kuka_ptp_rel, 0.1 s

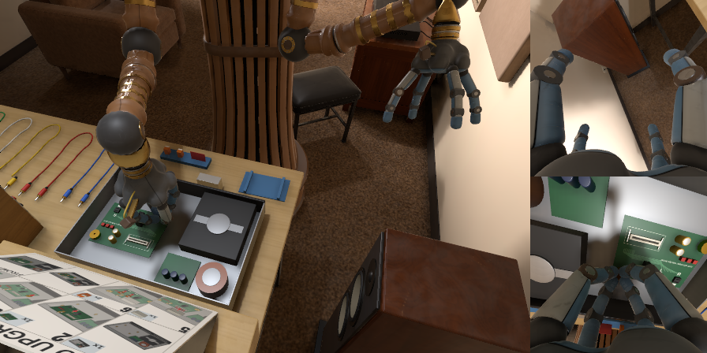R joints 15 25 -27 82 11 -104 150, 702 -194 65, 0 0 -100, -73 -68 0, 9, tips 0 -14 179, 14 0 179, 2 14 179, -14 -1 179. L joints -52 19 107 133 12 -108 36, 502 489 229, 58 0 -82, 0 -100 0, 195, tips 0 110 179, 110 0 179, 0 -110 179, -110 0 179. Torso joints 505. Base. Camera 1125 76 753, -63 -1 -78, -2 100 0

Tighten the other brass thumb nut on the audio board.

R: PTP_REL {A1 -0.03, A2 0.01, A3 0.03, A4 -0.06, A5 0.08, A6 0.02, A7 0.14}
R: GRIP(19.0)
